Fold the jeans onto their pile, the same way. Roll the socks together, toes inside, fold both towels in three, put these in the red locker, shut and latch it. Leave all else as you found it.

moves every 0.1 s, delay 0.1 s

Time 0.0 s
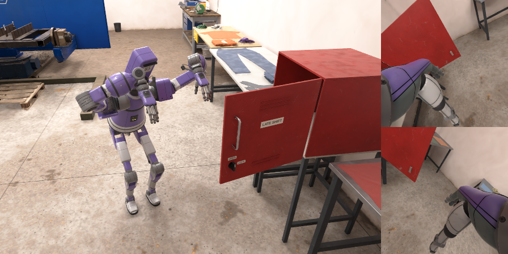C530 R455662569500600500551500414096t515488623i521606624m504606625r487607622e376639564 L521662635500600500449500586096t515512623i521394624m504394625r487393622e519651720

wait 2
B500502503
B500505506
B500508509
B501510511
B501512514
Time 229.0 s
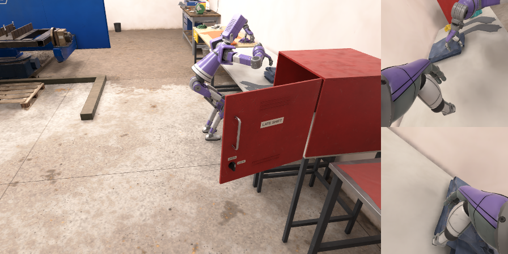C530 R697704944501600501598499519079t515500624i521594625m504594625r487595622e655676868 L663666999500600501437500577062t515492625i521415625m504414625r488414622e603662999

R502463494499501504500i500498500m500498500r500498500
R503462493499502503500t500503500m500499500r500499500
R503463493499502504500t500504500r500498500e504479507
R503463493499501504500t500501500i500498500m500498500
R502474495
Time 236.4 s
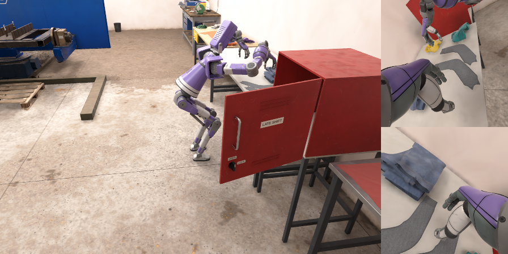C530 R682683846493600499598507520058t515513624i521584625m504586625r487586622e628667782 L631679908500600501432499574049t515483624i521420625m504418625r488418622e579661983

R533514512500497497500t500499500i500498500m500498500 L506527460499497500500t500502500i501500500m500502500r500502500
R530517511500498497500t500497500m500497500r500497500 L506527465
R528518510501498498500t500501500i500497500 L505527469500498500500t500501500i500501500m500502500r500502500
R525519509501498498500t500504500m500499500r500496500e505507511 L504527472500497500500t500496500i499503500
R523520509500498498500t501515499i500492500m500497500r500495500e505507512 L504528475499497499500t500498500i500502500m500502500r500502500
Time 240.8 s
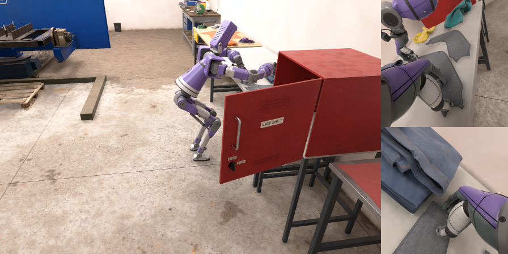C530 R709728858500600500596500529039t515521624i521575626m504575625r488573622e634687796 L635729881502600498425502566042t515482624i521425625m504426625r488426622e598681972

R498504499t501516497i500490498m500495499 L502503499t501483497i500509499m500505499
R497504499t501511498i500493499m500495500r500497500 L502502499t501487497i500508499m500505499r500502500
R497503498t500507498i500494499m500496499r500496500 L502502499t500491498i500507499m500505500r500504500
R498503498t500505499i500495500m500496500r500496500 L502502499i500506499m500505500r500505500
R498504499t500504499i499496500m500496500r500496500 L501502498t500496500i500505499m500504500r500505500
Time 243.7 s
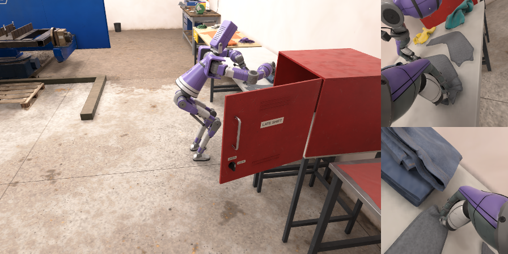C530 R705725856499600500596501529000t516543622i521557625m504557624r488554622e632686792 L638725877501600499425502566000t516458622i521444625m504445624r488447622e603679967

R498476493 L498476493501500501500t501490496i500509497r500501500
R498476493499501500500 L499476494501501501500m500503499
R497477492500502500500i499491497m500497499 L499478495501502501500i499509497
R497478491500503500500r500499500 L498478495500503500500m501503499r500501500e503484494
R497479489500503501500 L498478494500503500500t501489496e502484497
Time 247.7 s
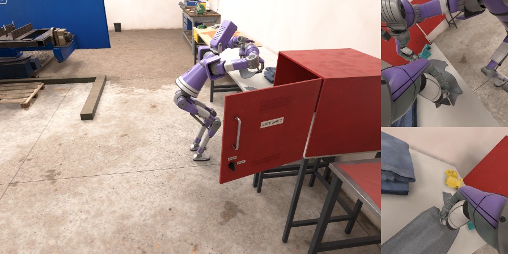C530 R655691852501600500586499448000t515543622i521557625m504556624r488553622e629650792 L628692917500600499499501600000t516458623i521445625m504447625r488451622e580674984

R473514505500515501500e499482518 L509513518500515500500
R479515505500515501500e499483518 L511514514500515500500
R490516504500512501500e500489514 L513516509501512500500
R501517502500508501500e502498509 L515517505501508500500
R511520502500504501500 L519520503
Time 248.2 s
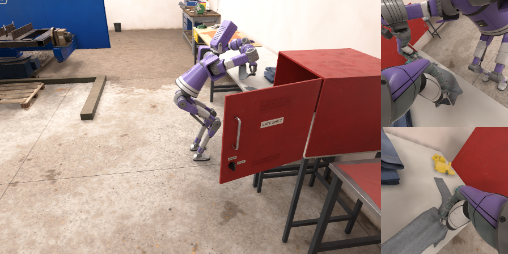C530 R645699855500600500570499429000t515543622i521557625m504556624r488553622e628643799 L634699924500600500523501597000t516458623i521445625m504447625r488451622e585677981

R518522503500502500500 L522523503500502500500
R521523503500501500500 L523523503
R521522503 L522522503
R521521502 L521521503501500499500
R521522503 L520522503
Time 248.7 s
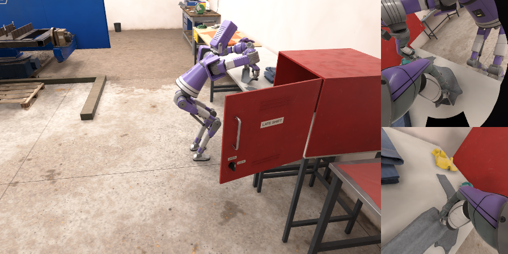C530 R654711856500600500568500427000t515543622i521557625m504556624r488553622e632651802 L645711926499600499526501597000t516458623i521445625m504447625r488451622e592682977

R521522503 L521522502
R521522503 L521522503
R521522503e504509507 L520522503
R519522503 L519522503
R516518502 L516518502
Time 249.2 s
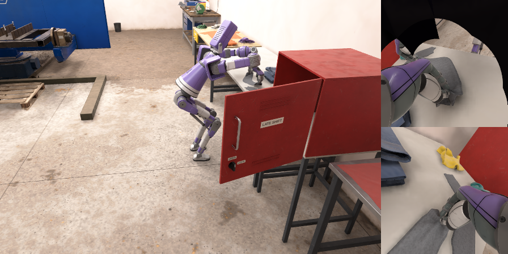C530 R666723858500600499568500427000t515543622i521557625m504556624r488553622e635657806 L656723928499600500526500597000t516458623i521445625m504447625r488451622e599686970

R512514501 L512514501
R506507501 L506507500
hold
hold
hold
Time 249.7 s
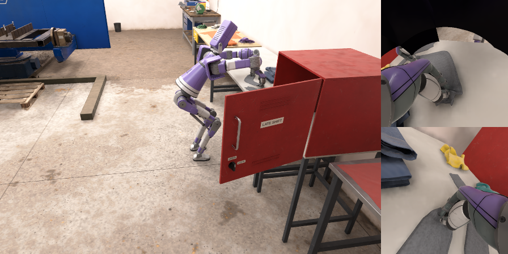C530 R670727858500600500568500427000t515544622i521557625m504555624r488553622e636659807 L660728928500600500526500597000t516458623i521445625m504447624r488451622e601687968

R501500499t501509497 L501500502
R502500498t501508497i500492497 L501500503t501492497i500507497m501501499r500498500
R502500498t501504498i500494498m501500500r500502500 L501500503t500501500i500500499m500496500r500493500
R502500498t500496501i500499500m500503501r500505500 L501500502t499506502i500498500m500495501r500492500
R502500498t500488502i500505500m500507501r500509500 L501500502t499512502i500493500m500491501r500492499
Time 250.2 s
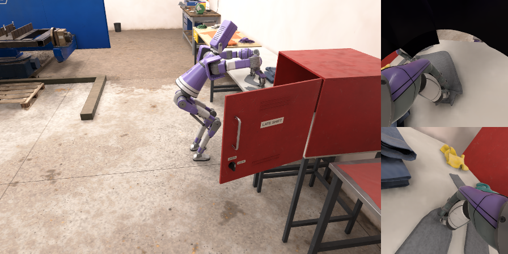C530 R670727858500600500568500427000t515543622i521557625m504556624r488554622e635659806 L660728929500600500526500597000t516459623i521444625m504444625r488446622e601687968

R502500498i500504500m500505501r500506500 L501500503t499509501i500496500m500496500r500495500
R502500498t500489502i500508501m500507501r500508500 Lt500509500i500493500m500494500r500492500
R502500498t500496501i500503501m500503501r500503500 L500500502t500502500i500498500m500499500r500496500
R501500497t500494500i500506500m500506500r500506500 L501500503t500506500i500494500m500494500r500493500
R501500497t500499500i500501500m500501500r500501500 L501500503t500502500i500498500m500497500r500497500
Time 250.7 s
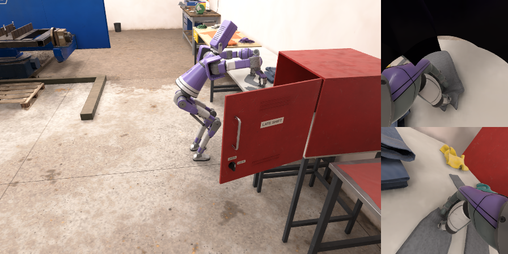C530 R672727857500600500568500427020t515530625i521564626m504564626r488565622e635660805 L661728930500600500526500597019t515470624i521436625m504437625r488436621e601687968

R502500498t500494500i500506500m500506500r500506500 L501500502t500506500i500493500m500493500r500493500
R502498499t500498500i500502500m500502500r500502500 L500498503t501502500i500498500m500498500r500498500
R502490499t500494500i500506500m500506500r500506500 L500490503t500506500i500494500m500495500r500494500
R502481498t500498500i500501500m500501500r500501500 L500481503t500503500i500498500m500498500r500498500
R501477498t500494500i500505500m500505500r500505500 L501477502t500506500i500495500m500495500r500495500e502487500
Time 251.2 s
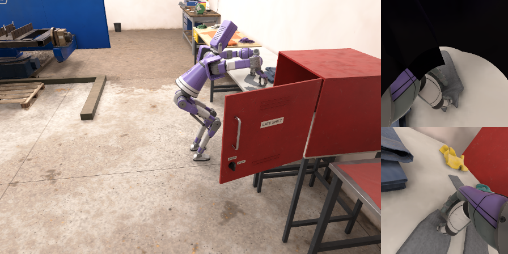C530 R672725856500600500568500427033t515523625i521571626m504571625r488571622e635658804 L661725932500600500526500597033t515477624i521429625m504429625r488428622e601685968

R501478498i500504500r500504500 L501478502t500504500m500496500e502486500
R501487499 L500487501
hold
hold
R500500500
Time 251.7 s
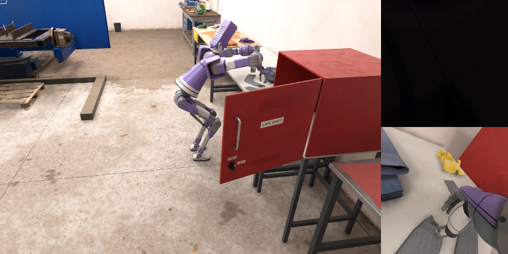C530 R673717855500600500568500427041t515519625i521575626m504575625r488575622e634655803 L661718932500600500526500597042t515482624i521425625m504425625r488425622e602682968

R500499499 L500499499
R501495496500497500500 L499495497500497500500
R503490493501493501500 L497490494500494500500
R504485489501490501500 L496485492501492500500
R505482486501487501500 L495481489501490500500
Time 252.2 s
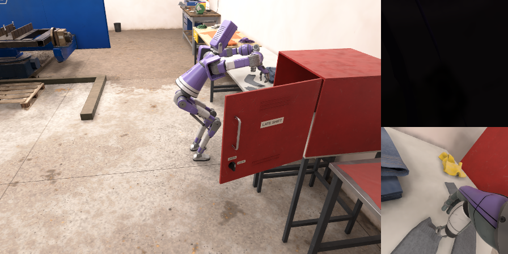C530 R674714852499600500574501433041t515519625i521575626m504575625r488576622e632653798 L660714930500600501519499598042t515482624i521425625m504425625r488425622e600681969

R506481485501486501500e488490475 L495480488501489500500
R506480485500486501500 L495480489501489500500
R506480485500487501500 L495480489501489500500
R506480485501486501500 L495480489501489500500
R506481485501486501500 L495481488501489500500
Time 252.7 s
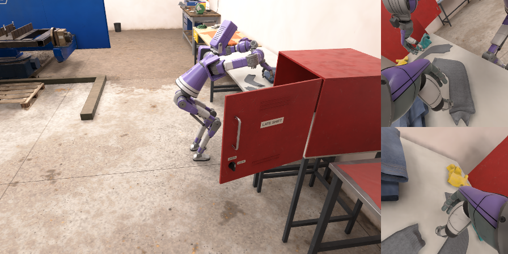C530 R677703844497600501589503454041t515519625i521575626m504575625r488576622e626650785 L658703924499600503498497600042t515482624i521425625m504425625r488425622e597677973

R506481485501486500500 L495480488501489500500e495489504
R506480486501487500500e490507480 L494480489501489500500e494488504
R505481486501487501500 L495481489500489500500e496490503
R505485487500489501500 L496485491500491500500e499492501
R504488491500492500500 L497488493500494500500e500493500
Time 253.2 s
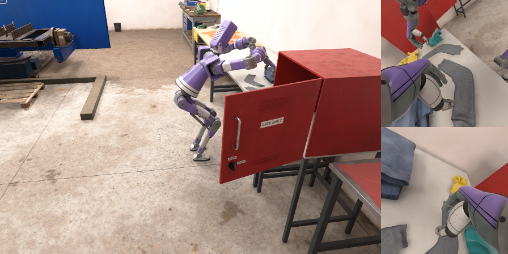C530 R680693836495600501597505477041t515519625i521575626m504575625r488576622e620651776 L655693918499600505479495598042t515482624i521425625m504425625r488425622e595672974

R502494496500496500500 L499494497500497500500
hold
hold
hold
R504501496500499500500 L498500486500498500500
R510501491500497500500 L497501471500496500500
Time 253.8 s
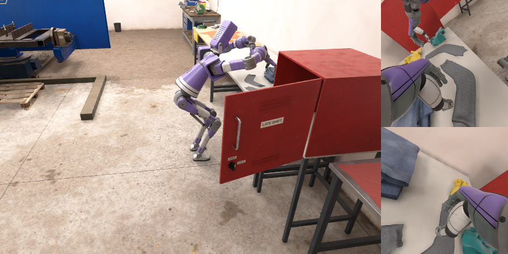C530 R680692835495600501598505481041t515519625i521575626m504575625r488576622e619652774 L655692917499600505476495597042t515482624i521425625m504425625r488425622e596671974

R515501486500496500500 L495501459499495499500
R517502484500495499500 L495502453499494499500
R517503484500494499500 L494503450499494499500e514496486
R518504484500494499500 L493504451498493499500e514495485
R518505484500494499500 L493504453498493499500e513495485
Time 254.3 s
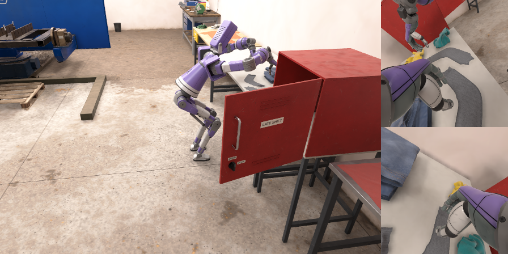C530 R689693828496600500599504490041t515519625i521575626m504575625r488576622e618655772 L652693894500600504466496594042t515482624i521425625m504425625r488425622e603669967

R517505485500495499500 L493505457498493500500e515495481
R516507486500495499500 L493507459498493500500e513496483
R516508486500494499500 L493508460498493499500
R516508487500494498500 L493508462499494499500
R515509487500495498500 L493508464499494499500
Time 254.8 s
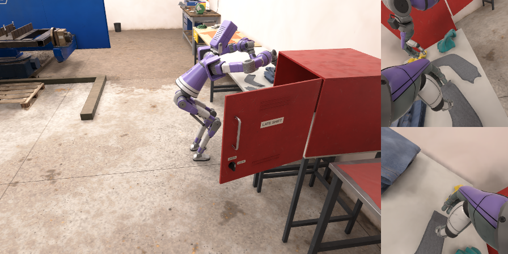C530 R698696820497600500600503501041t515519625i521575626m504575625r488576622e618658770 L648696871500600501454499589042t515482624i521425625m504425625r488425622e610667957

R515510487500494499500 L493510465498493499500
R515511488500494499500 L492511467498493499500
R516514489500495499500 L491515468499493500500
R516520488500497499500 L491520468499493500500
R515529489501498499500e503510502 L492529471499493499500e510507477
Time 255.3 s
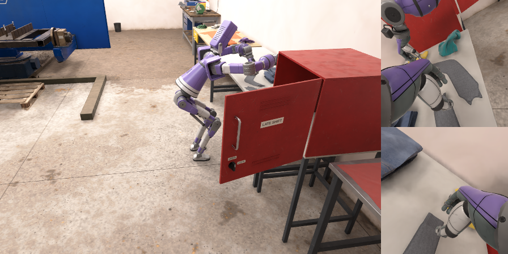C530 R706703813499600500599501511041t515519625i521575626m504575625r488576622e620663770 L644703853501600499443501582042t515482624i521425625m504425625r488425622e617668944

R513537490500498500500 L492538475499494499500e508513481
R508541494500498500500 L495541485500495500500
R503541498 L497541494500497500500
R500534499 L499534499
R500525500 L500525500
